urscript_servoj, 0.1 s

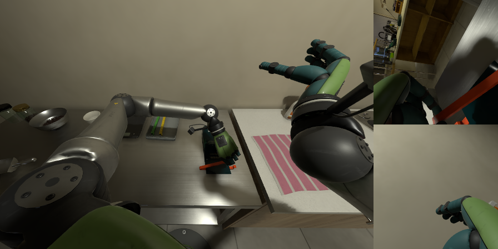R joints 71 19 -58 131 -11 -85 140, 497 43 471, 61 78 10, 74 -61 27, 96, tips 15 -12 123, 21 106 124, 4 106 125, -13 107 122, -28 104 102. L joints 74 48 -87 106 123 -57 -111, 448 64 73, 29 -45 -84, 79 62 -6, 2, tips 15 -34 124, 16 -58 125, 6 -44 70, -10 -40 62, -21 -40 56. Camera 116 49 555, 58 43 -70, 59 -80 0
servoj([1.2317, 0.3265, -1.0109, 2.2899, -0.1934, -1.4819, 2.4365]) # right
rq_move(0) # right
set_thumb([0.015, -0.012, 0.123]) # right
set_index([0.021, 0.106, 0.124]) # right
set_middle([0.004, 0.106, 0.125]) # right
set_ring([-0.013, 0.107, 0.122]) # right
set_little([-0.028, 0.104, 0.102]) # right
servoj([1.2935, 0.8436, -1.5097, 1.8416, 2.1477, -0.9950, -1.9344]) # left
rq_move(249) # left
set_thumb([0.015, -0.034, 0.124]) # left
set_index([0.016, -0.058, 0.125]) # left
set_middle([0.006, -0.044, 0.070]) # left
set_ring([-0.010, -0.040, 0.062]) # left
set_little([-0.021, -0.040, 0.056]) # left

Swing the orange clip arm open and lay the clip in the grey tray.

servoj([1.3153, 0.8823, -1.4868, 1.8831, 2.1624, -1.0220, -1.9089]) # left
rq_move(255) # left
set_thumb([0.015, -0.038, 0.123]) # left
set_index([0.016, -0.055, 0.125]) # left
set_middle([0.006, -0.044, 0.069]) # left
set_ring([-0.010, -0.041, 0.062]) # left
